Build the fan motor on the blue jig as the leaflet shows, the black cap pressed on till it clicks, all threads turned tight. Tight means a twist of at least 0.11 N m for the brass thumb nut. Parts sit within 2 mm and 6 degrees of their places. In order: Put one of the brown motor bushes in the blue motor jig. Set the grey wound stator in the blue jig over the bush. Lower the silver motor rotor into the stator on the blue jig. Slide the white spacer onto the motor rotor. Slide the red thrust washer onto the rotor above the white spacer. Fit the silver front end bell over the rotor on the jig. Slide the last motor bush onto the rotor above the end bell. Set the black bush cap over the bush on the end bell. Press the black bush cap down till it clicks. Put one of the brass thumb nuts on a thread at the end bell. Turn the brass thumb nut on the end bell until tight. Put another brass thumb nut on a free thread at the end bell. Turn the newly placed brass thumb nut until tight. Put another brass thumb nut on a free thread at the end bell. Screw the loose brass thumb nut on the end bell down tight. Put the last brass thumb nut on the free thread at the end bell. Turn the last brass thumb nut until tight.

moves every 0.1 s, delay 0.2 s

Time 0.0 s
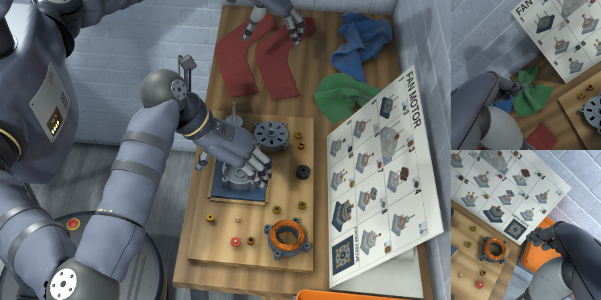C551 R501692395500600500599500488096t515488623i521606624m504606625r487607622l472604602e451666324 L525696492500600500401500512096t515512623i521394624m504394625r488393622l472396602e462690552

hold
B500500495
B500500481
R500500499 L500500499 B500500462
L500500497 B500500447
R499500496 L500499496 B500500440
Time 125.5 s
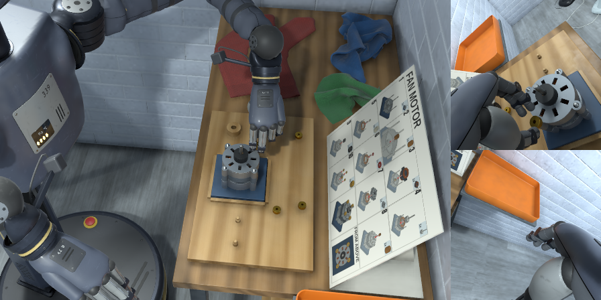C551 R449692338500600500592500462096t515488623i521606624m504606625r487607622l472604602e368673298 L516729443500600500501500600024t515473624i523434625m507434625r490460566l478460559e483684537

L515502462500496500500e523499467
L517507457500495500500e523502463
L517511457500494500500
L514516463500494499500
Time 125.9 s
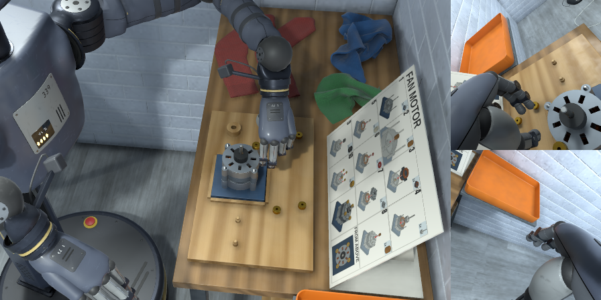C551 R449692338500600500592500461096t515488623i521606624m504606625r487607622l472604602e368673298 L522729427500600500495500600029t515475624i523432625m507431625r490460566l478461560e492684524

L511523471500495499500
L507529483
L503532493500498500500
L501527499
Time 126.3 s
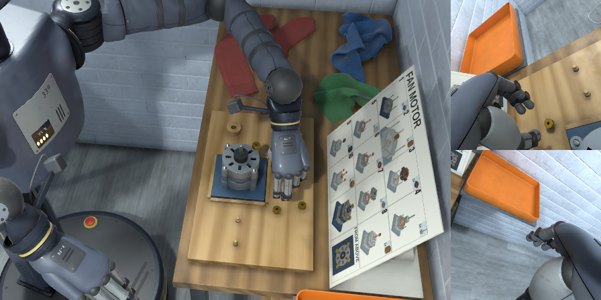C551 R449692337500600500592500462096t515488623i521606624m504606625r487607622l472604602e368673298 L527738414500600501488499599029t515475624i523432625m507431625r490460566l478461560e497688512

L500519500
L500510500
L500503500
hold
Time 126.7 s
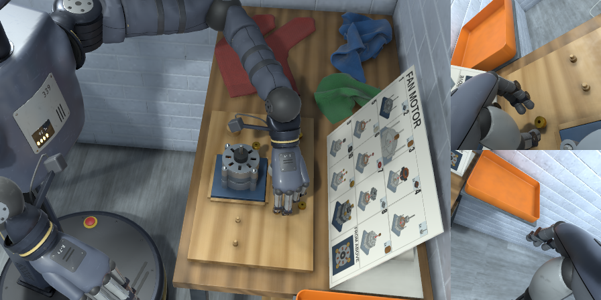C551 R449692338500600500592500462096t515488623i521606624m504606625r487607622l472604602e368673298 L528747414500600501487499599029t515475624i523432625m507431625r490460566l478461560e497692511

hold
L499506500
L499512500499500500500
L500513500
L501511500t500499500e500500500
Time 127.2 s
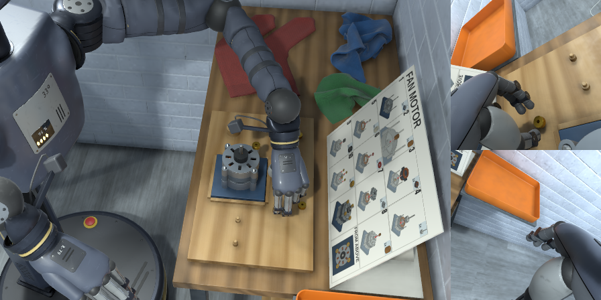C551 R449692338500600500592500462096t515488623i521606624m504606625r487607622l472604602e368673298 L527749414500600500487500599029t515475624i523432625m507431625r490460566l478461560e496693511

L500509500t501495499i500502499m500502499r500500499l501500499e500500500
L500506500t500499500i500501500m500502500r500499500l501500500
Lt500496500i500501500
Lt501494499i500502500m500502500r500499498l500499498
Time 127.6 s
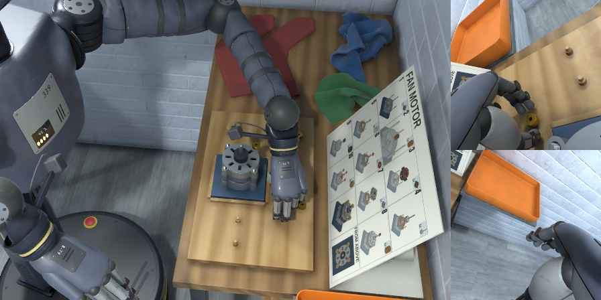C551 R449692338500600500592500462096t515488623i521606624m504606625r487607622l472604602e368673298 L527753414500600500487500599026t515473624i523433625m507432625r490460566l479461559e496694511

Lt500499500i500502500m500502500r500500501l500499500
Lt500497500i500504500m500504500r500500501
Lm500504501l500500501
Li500504500m500504500
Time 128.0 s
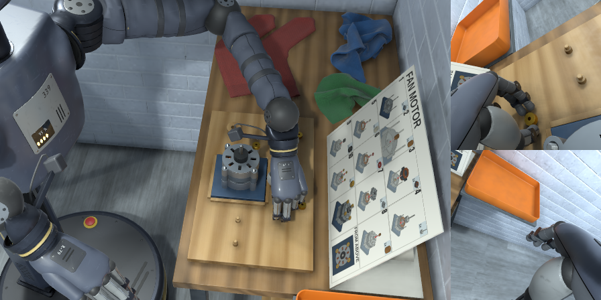C551 R449692338500600500592500462096t515488623i521606624m504606625r487607622l472604602e368673298 L528754414500600500487500599020t515469624i523434625m506434625r490460565l479460559e496694511

Lt500497500i500504500m500505500
Lm500506500
Lt500499500i500504500
Li501500500m500501500
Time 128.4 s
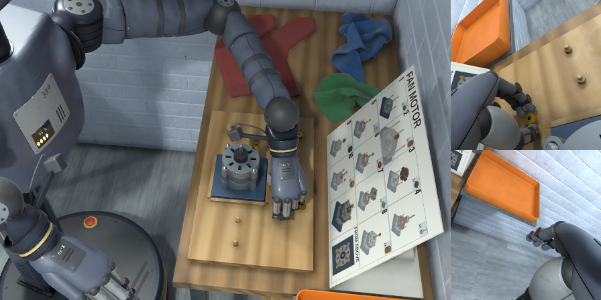C551 R449692338500600500592500462096t515488623i521606624m504606625r487607622l472604602e368673298 L527754414500600500487500599014t515467624i523439625m507439625r490459566l478460559e496694511

Lt500494498i500501499m500501498r500500499l500500499
Lt501489497i499503499m499503498r500500497l500500497
Lt501488497i499504499m499505498l501500497
Lt501490497i499505499m500505498r500500497
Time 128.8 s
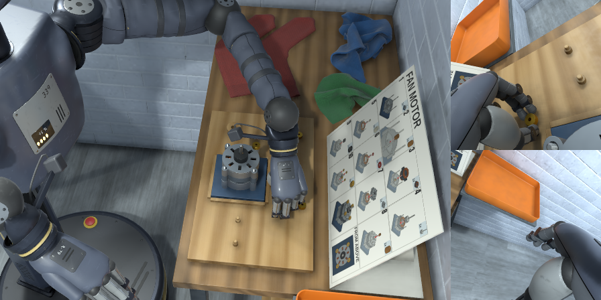C551 R449692338500600500592500462096t515488623i521606624m504606625r487607622l472604602e368673298 L527754414500600500487500599012t515467624i524439625m507441625r490459566l478460559e496694511

Li499506498m500506497r500500497l501499498
Ll501500498
Lr500500497l500500498
L499498500t501490497m500505498r500500497l500500498
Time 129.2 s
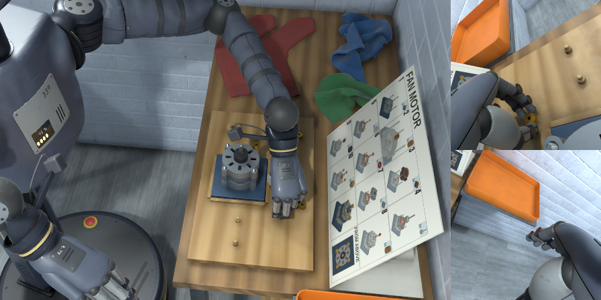C551 R449692338500600500592500462096t515488623i521606624m504606625r487607622l472604602e368673298 L527754414500600500487500599010t515466624i524440625m506441625r490459562l479460556e496694511

L499490500
L500479500r500499497l500499498
L500467500
L500459500
